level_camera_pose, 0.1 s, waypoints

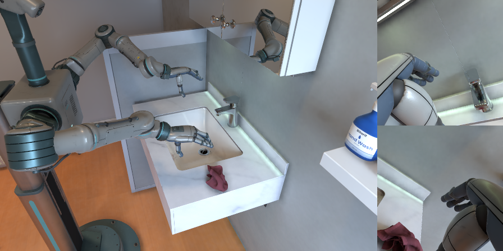R 15 613 731, 40 91 7, 90 -41 14, 93, tips 15 -10 122, 21 104 119, 4 105 123, -13 106 120, -28 102 98. L 9 548 1090, 50 87 4, -71 43 -56, 93, tips 15 10 122, 21 -104 119, 4 -105 123, -12 -106 120, -28 -101 99. Camera 1618, -1 58 82, 100 1 0
R504653433540591507590459514093t500500500i500500500m500500500r500500500l500500500 L502637522550587504429543444093t500500500i500500500m500500500r500500500l500500500

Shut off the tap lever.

done
